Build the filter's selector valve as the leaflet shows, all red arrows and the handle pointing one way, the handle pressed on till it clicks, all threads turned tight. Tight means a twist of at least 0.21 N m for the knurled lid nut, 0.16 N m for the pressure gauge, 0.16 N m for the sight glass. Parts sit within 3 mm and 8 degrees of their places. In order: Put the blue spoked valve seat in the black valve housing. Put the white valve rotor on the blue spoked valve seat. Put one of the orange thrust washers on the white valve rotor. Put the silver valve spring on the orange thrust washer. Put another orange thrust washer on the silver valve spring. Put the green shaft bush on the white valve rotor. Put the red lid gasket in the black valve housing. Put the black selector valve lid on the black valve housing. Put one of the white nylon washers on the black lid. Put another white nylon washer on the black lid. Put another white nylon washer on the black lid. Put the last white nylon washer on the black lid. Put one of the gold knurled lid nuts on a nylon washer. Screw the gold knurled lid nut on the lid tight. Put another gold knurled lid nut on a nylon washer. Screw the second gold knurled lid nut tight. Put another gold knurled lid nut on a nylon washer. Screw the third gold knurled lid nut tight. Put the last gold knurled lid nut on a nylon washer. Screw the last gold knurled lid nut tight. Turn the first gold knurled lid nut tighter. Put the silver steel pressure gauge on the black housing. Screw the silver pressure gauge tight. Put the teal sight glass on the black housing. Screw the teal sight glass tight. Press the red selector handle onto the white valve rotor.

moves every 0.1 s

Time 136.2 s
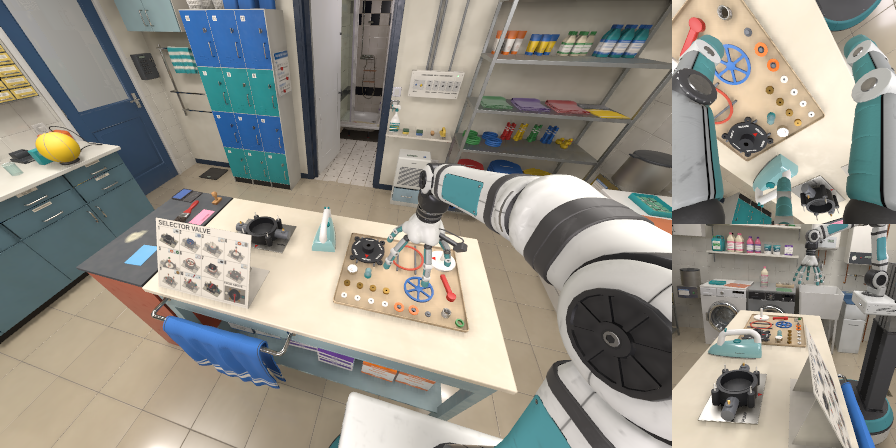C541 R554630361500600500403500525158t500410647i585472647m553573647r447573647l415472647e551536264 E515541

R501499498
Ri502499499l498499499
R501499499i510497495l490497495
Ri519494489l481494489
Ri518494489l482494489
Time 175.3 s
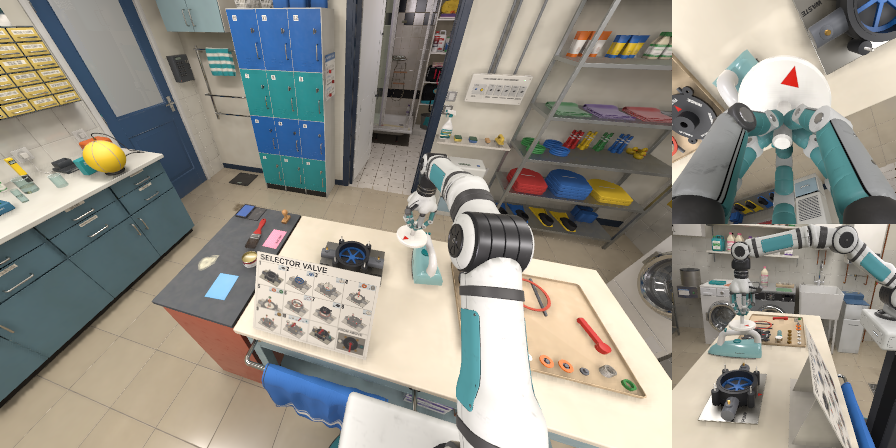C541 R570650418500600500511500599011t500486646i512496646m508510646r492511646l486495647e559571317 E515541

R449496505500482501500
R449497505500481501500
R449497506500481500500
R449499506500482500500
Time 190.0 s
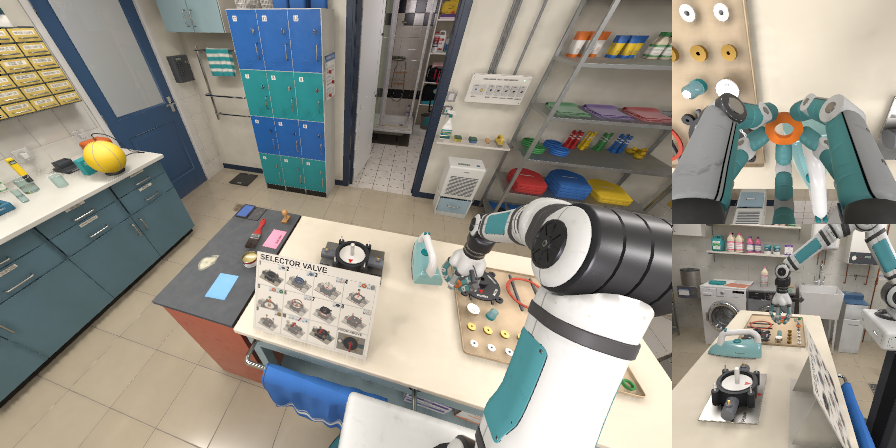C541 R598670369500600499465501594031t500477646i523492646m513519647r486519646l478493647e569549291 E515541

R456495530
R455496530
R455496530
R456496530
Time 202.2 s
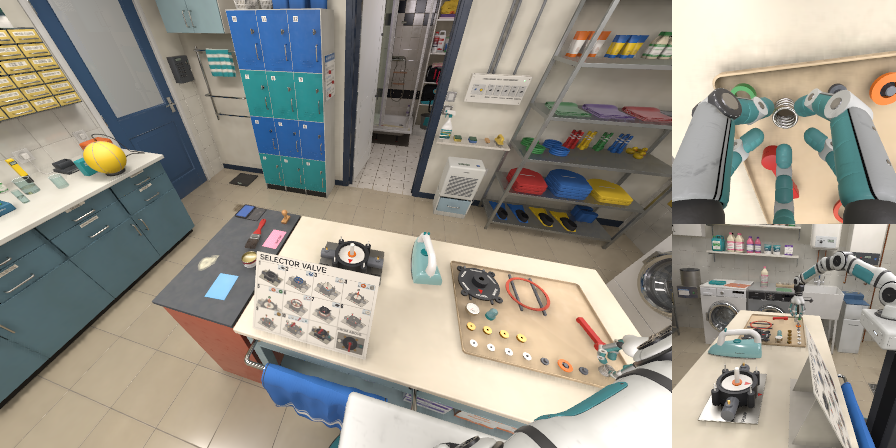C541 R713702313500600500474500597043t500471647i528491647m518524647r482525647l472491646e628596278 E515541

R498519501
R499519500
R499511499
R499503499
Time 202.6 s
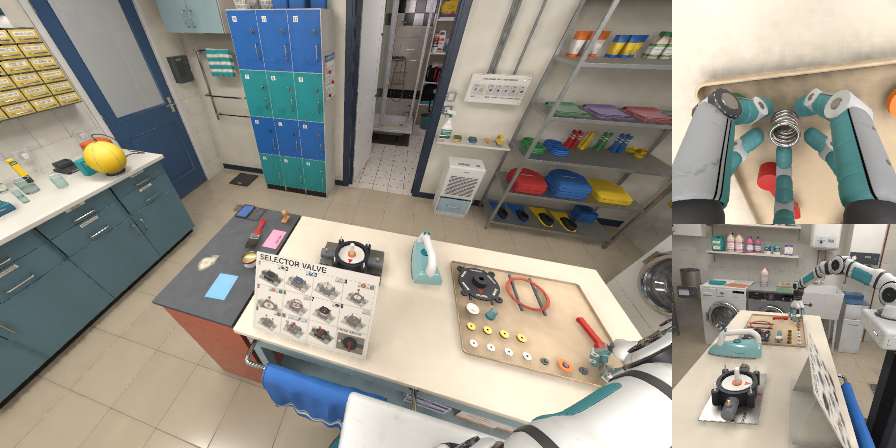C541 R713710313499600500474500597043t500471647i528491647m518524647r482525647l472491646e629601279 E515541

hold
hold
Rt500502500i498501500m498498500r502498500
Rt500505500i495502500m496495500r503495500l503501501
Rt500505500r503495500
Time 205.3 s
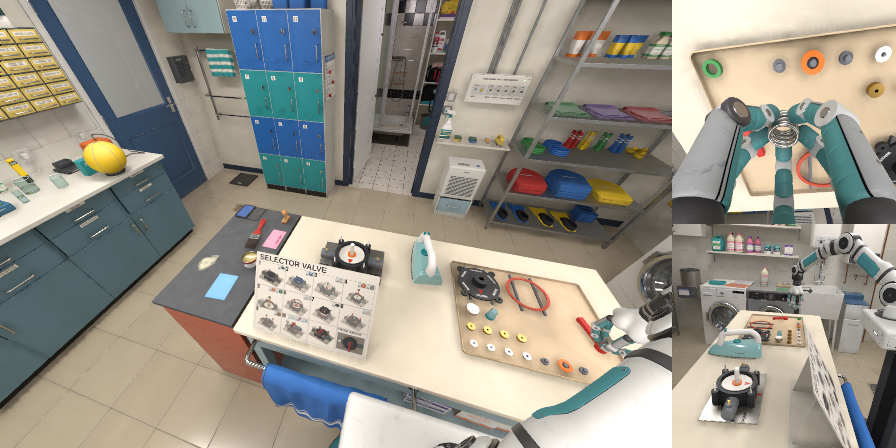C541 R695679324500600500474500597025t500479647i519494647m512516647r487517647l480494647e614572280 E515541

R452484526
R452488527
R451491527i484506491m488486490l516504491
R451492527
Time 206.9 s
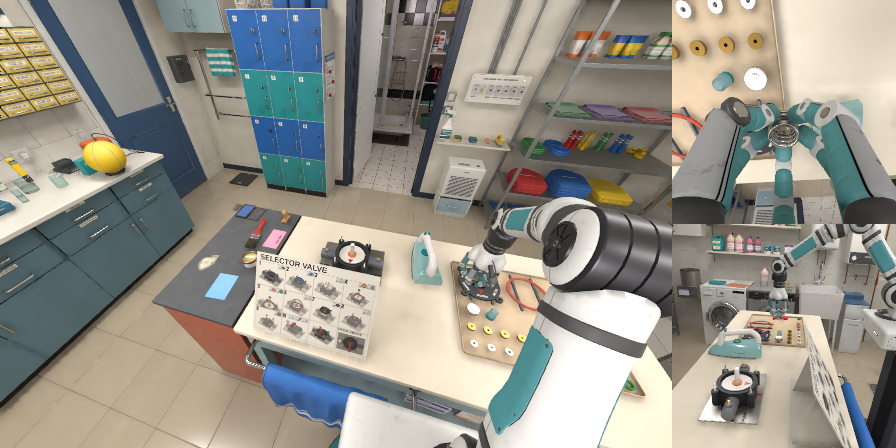C541 R614667369500600499473501596025t500479647i519494647m512516647r487517647l480493647e574551293 E515541

R452496526
R451496526
R451497526
R452497527
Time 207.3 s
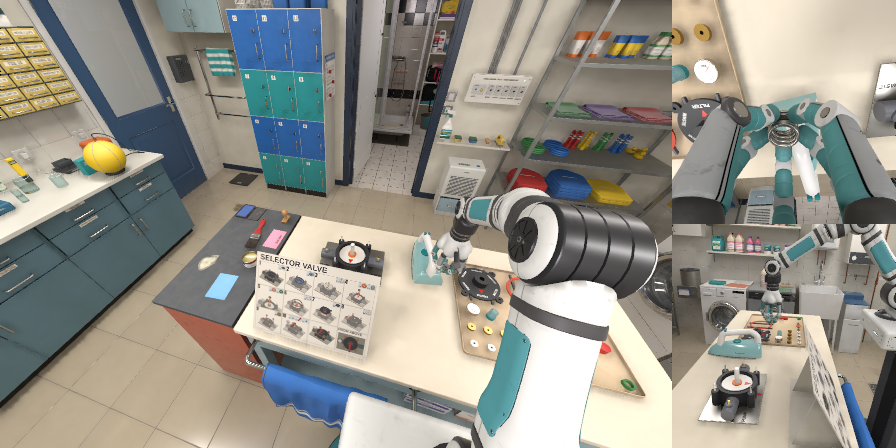C541 R591666382500600499473501596025t500479647i519494647m512516647r487517647l480493647e566552297 E515541

R453497527
R452498527
R452498526
R452498526
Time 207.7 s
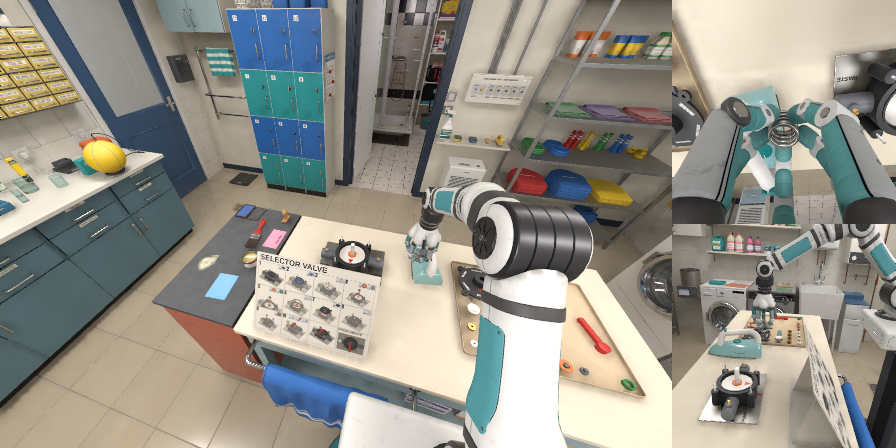C541 R570665394500600499473501596025t500479647i519494647m512516647r487517647l480493647e558556304 E515541

R452499527
R452499527
R453499526
R453499526
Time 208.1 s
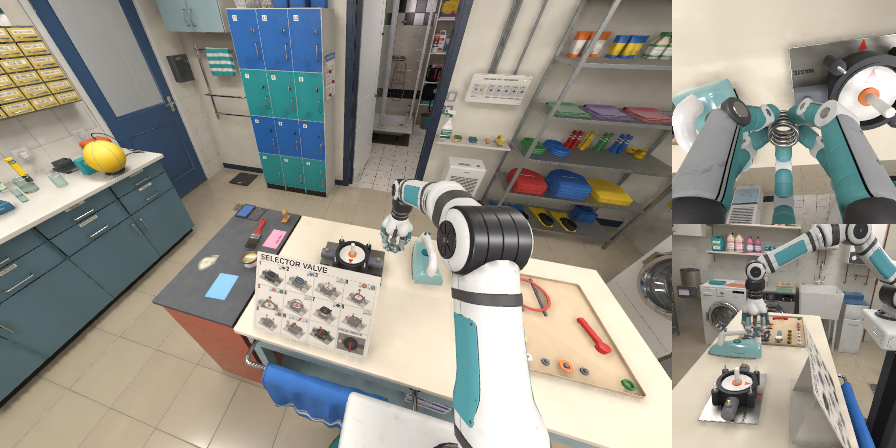C541 R549665406500600499473501596025t500479647i519494647m512516647r487517647l480493647e550564312 E515541

R453500526
R452501526
R452503526t500513493r513487490
R454506526
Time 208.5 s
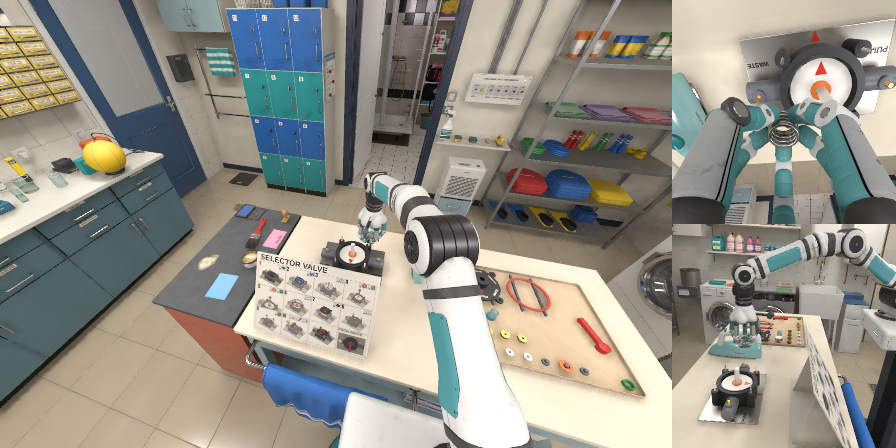C541 R528666417500600499473501596025t500479647i519494647m512516647r487517647l480493647e541576320 E515541

R461512522
R471518516
R485521507
R495520501
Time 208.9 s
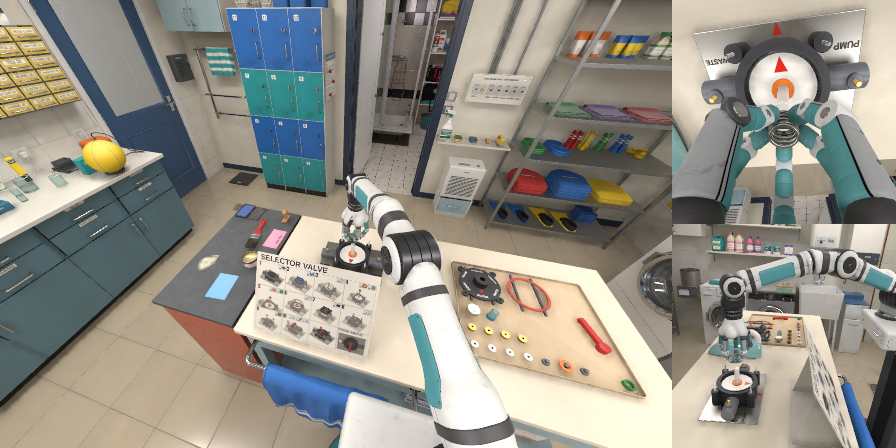C542 R515674425500600499473501596025t500480647i519494647m512516647r488517647l480494647e535592326 E515541

R501511499
hold
R501499498501500500500m488487491r512486491l516503492
hold
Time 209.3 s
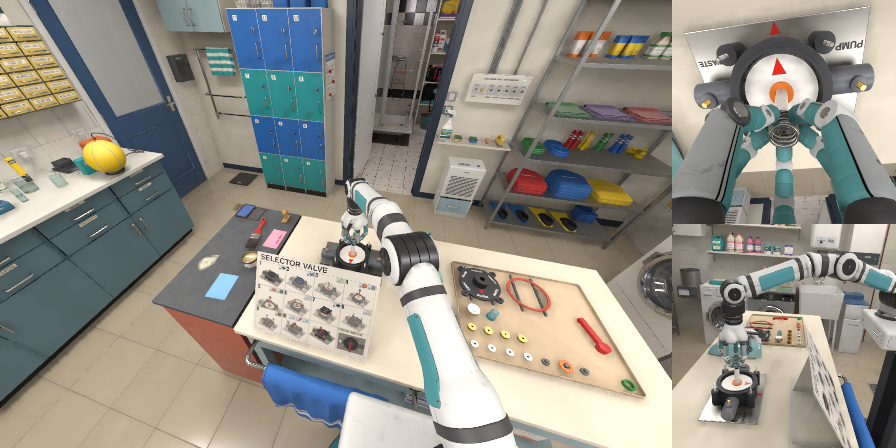C541 R515677425500600500473500596025t500480647i519494647m512516647r488517647l480494647e535592327 E515541

hold
hold
hold
R502499498
R503499498
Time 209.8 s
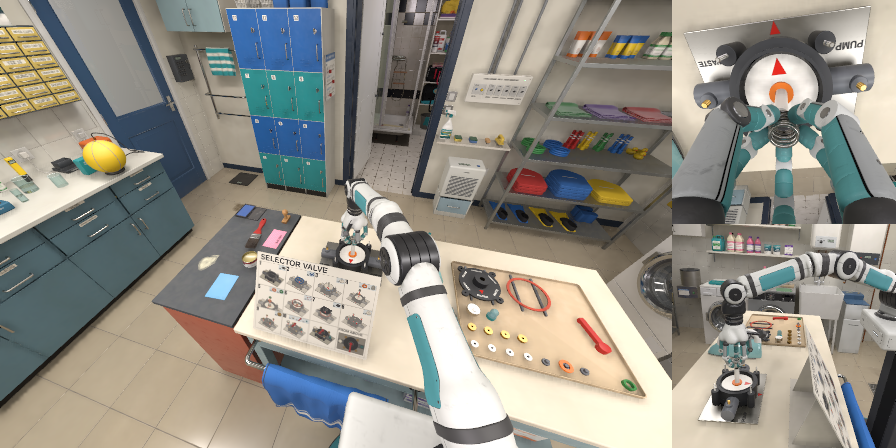C541 R515677425500600500473500596025t500480647i519494647m512516648r488517648l480494647e535592327 E515541

R503498498
hold
hold
hold
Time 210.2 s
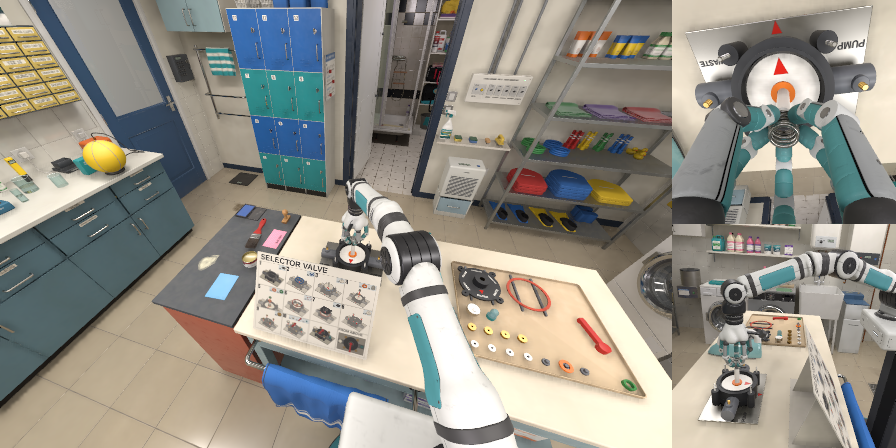C541 R515677425500600500473500596025t500480647i519494647m512516648r488517648l480494647e535592327 E515541

R502503497
R502507497
R502509497
R501511498
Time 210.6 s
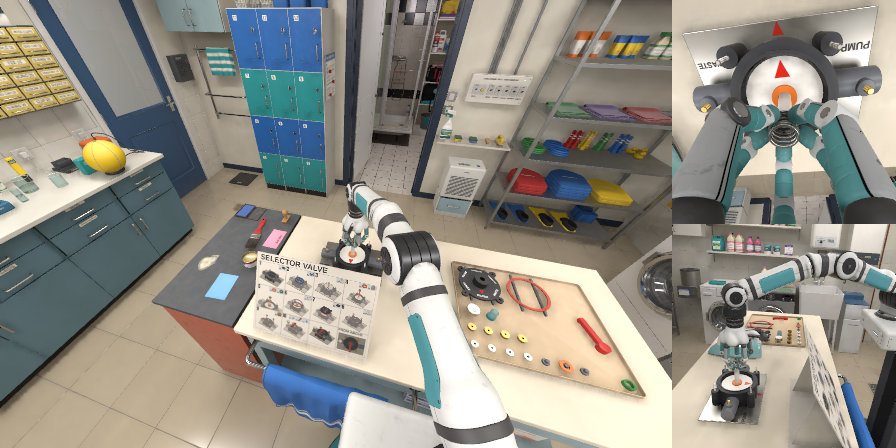C541 R516681424500600500473500596025t500480647i519494647m512516648r488517648l480494647e535592327 E515541

R501515499
R501520499
R501523498
R501524498
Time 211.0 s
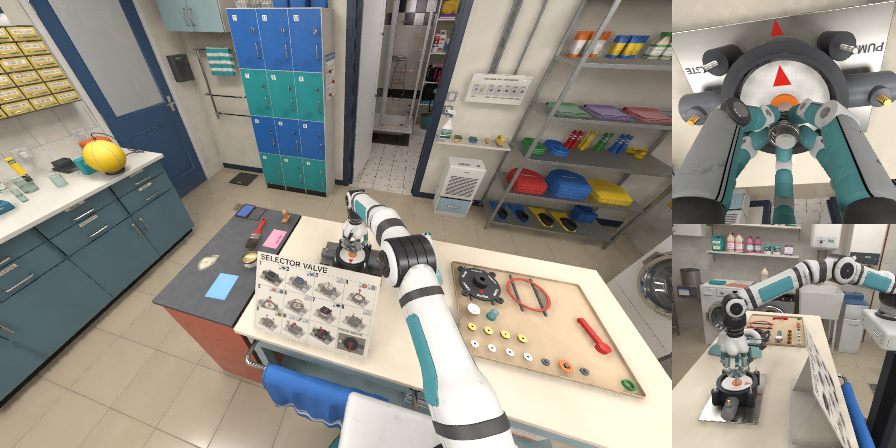C541 R516690424500600500473500596025t500480647i519494647m512516648r488517648l480494647e535596328 E515541

R501520498
R501513499
R501506498
hold
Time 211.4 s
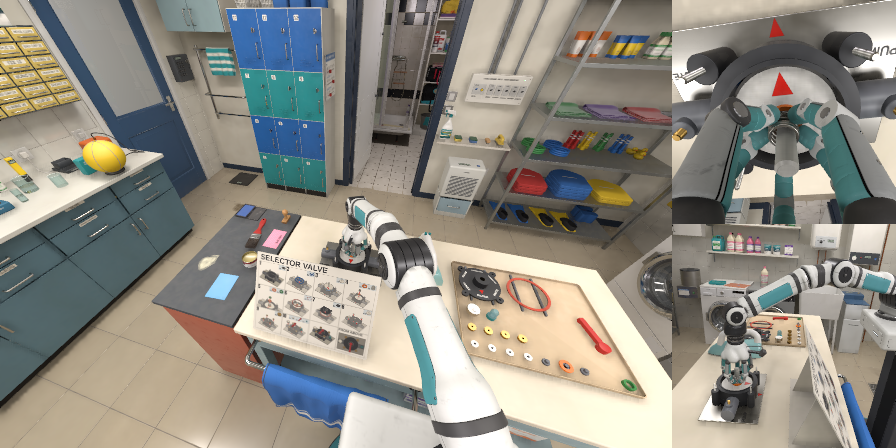C541 R516695424500600500473500596025t500480647i519494647m512517648r488517648l480494647e535599329 E515541

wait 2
Rt500506497i492503496m494493496r507493496l508502496
Rt500501500i499500500m500499500r500499500l501500500
Rt500499500i501500500m500501500r500501500l499500500
R500499499m500501500r500501500
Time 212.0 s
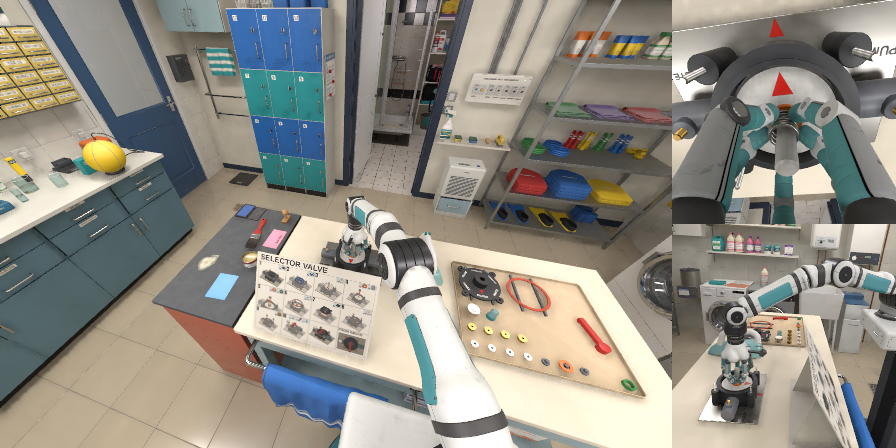C541 R516695424500600500473500596028t500478647i520494648m513518648r486518648l478493647e535599329 E515541

Rt500499499i501500499m500501499r500501499l499500499
Rr500501499
Rt500495499i505498499m503504499r497504499l496498499
Rt500493500i508497500m505507499r495506499l493497500
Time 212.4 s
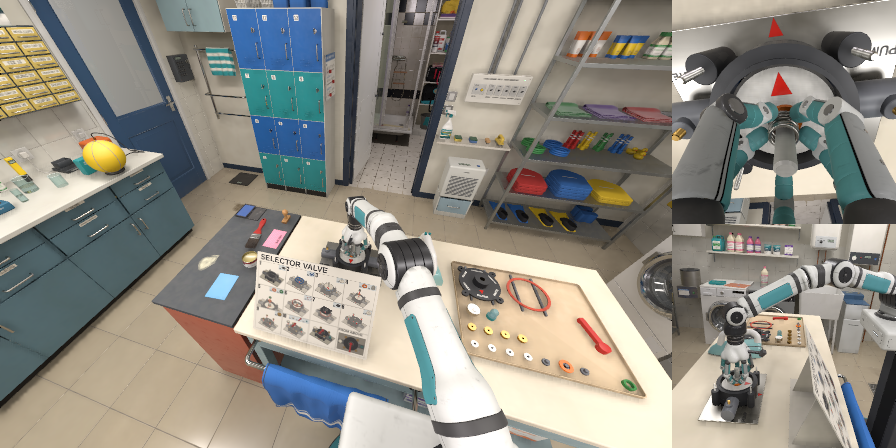C541 R516696424500600500473500596033t500475646i522493646m514520647r485520647l477493646e535600329 E515541

Rt500494500i506498500m504505499r497505499l494498500
Rt500498500r499502499l497499500
hold
Rr500499500l501500500
Rm500499500
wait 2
R501488498t500499500i501499500m500501500r500501500l499500500
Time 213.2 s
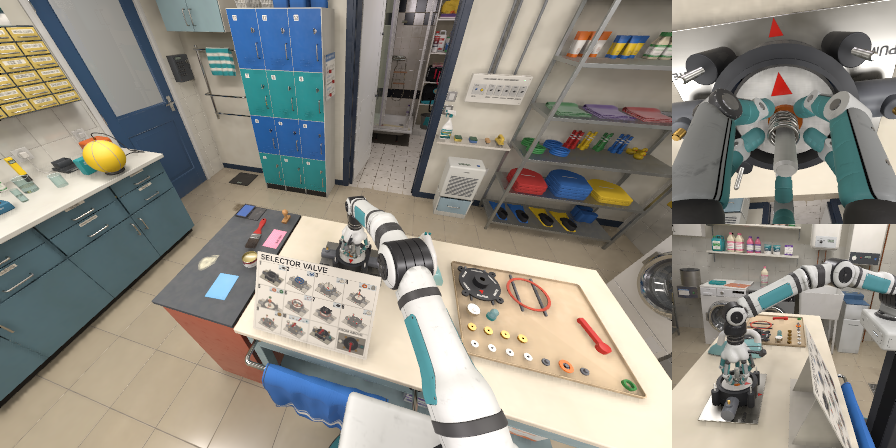C541 R516695424500600500473500596041t500472646i527492647m517523646r483523646l473491646e535599329 E515541

R501477498m500501500
R501469499
R502469498
R506469496
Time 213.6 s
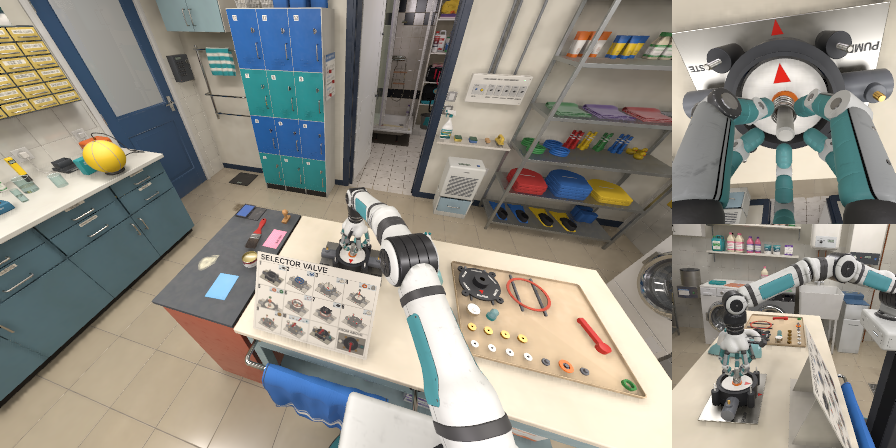C541 R516684424500600500473500596042t500471646i528491647m517524646r483524646l472491646e535594328 E515541

R512471491
R526477481
R539485473
R546491469
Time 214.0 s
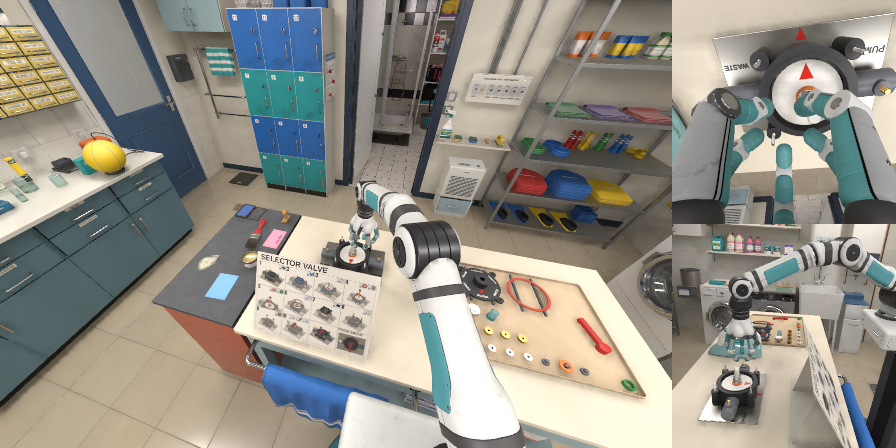C541 R526675418500600500473500596043t500471646i528491647m517524646r483524646l472491646e541579322 E515541

R547494468500499500500
R548496468
R548497468499499500500
R548498468
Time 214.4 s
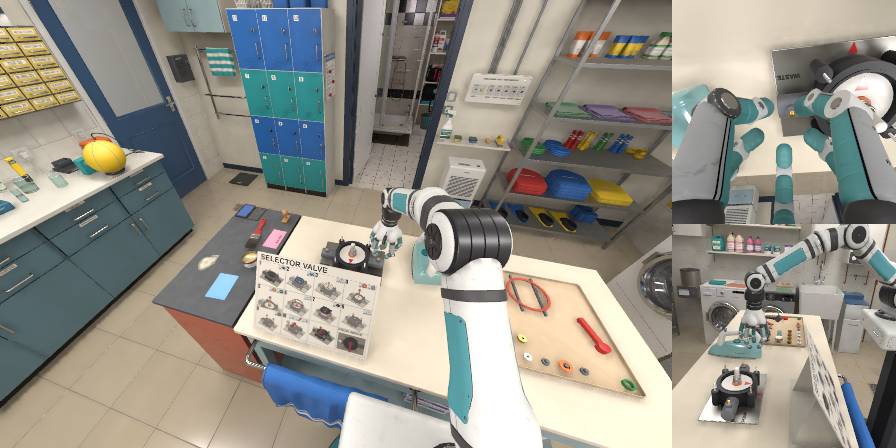C541 R546674405499600500472499596043t500471646i528491647m517524646r483524646l472491646e549565313 E515541

R548499468
R548499468500499499500
R548499468
R547500468
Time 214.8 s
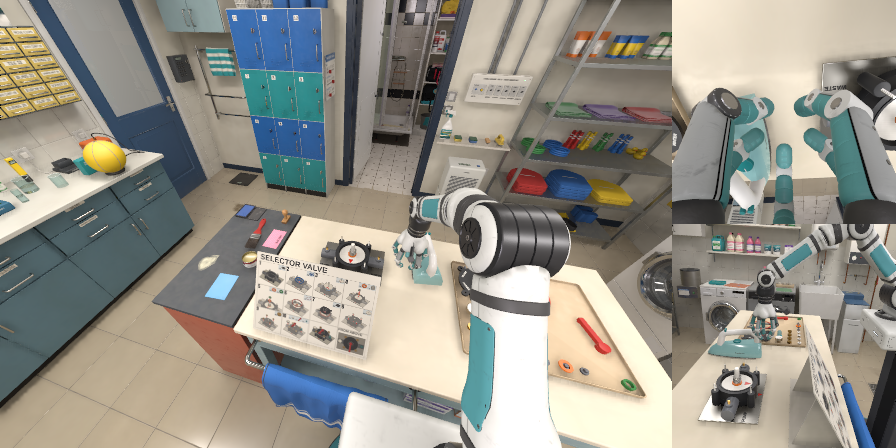C541 R567674392500600500471499596043t500471646i528491647m517524646r483524646l472491646e558557305 E515541

R547501468499499500500
R548500468
R548500468
R548501468500499500500
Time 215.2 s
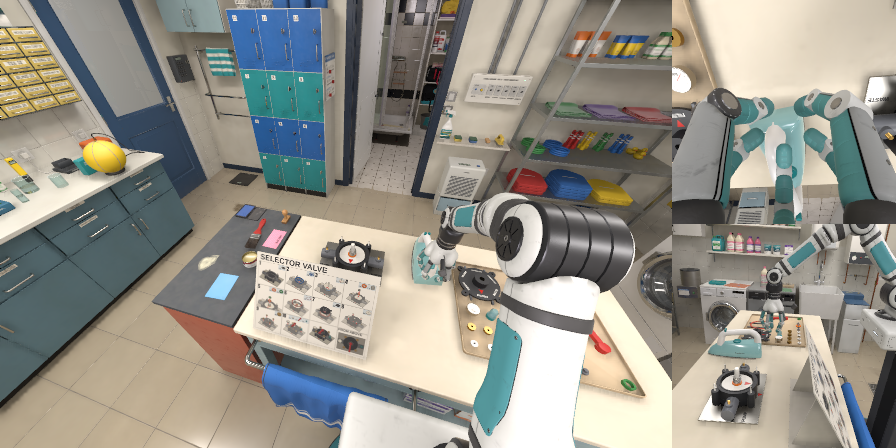C541 R587674379499600500470500595043t500471646i528491647m517524646r483524646l472491646e565553298 E515541

R547501468
R548501468500499499500
R547502468
R547503468
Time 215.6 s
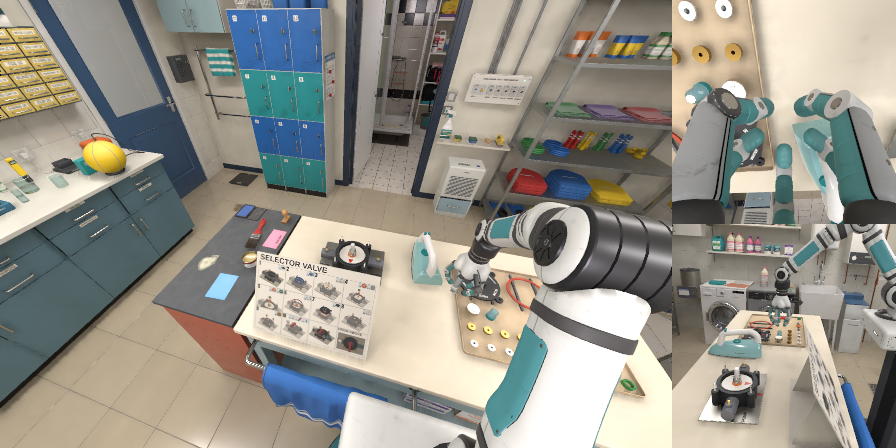C541 R607675366499600500469499595043t500471646i528491647m517524646r483524646l472491646e573551292 E515541

R547503468499499500500
R547502468
R547503468500499499500
R547504469
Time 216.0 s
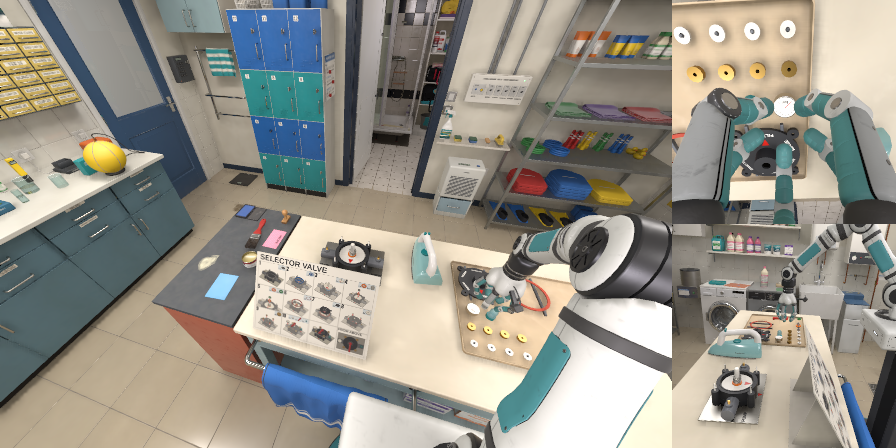C541 R628677352499600500467500594043t500471646i528491647m517524646r483524646l472491646e581551288 E515541

R547504468
R547504469
R547504469500499500500
R546505468
